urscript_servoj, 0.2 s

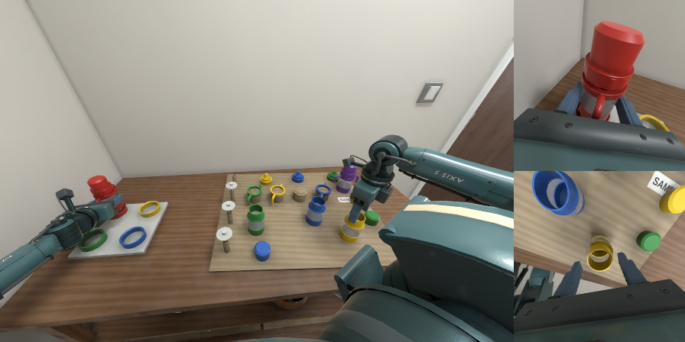R joints 98 118 -97 123 -93 92 2, 221 -506 943, -1 -1 -100, 6 -100 1, 64. L joints 69 19 -87 46 -8 -8 -91, 779 127 904, 90 -32 -29, -34 -94 -1, 56. Torso joints 387. Base. Head -35 34. Camera 102 -51 1334, 68 -47 -56, -57 -82 0
servoj([1.7062, 2.0652, -1.6909, 2.1502, -1.6314, 1.6124, 0.0273]) # right
rq_move(108) # right
servoj([1.2061, 0.3316, -1.5270, 0.7986, -0.1395, -0.1401, -1.5953]) # left
rq_move(124) # left
set_torso([0.387])
set_base([0.000, 0.000, 0.0000])
set_head([-0.6070, 0.5917])

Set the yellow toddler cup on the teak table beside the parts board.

servoj([1.6991, 2.0659, -1.7058, 2.1491, -1.6401, 1.5918, 0.0262]) # right
servoj([1.1920, 0.3272, -1.5058, 0.7878, -0.1592, -0.1337, -1.5974]) # left
rq_move(146) # left
set_head([-0.6057, 0.5920])
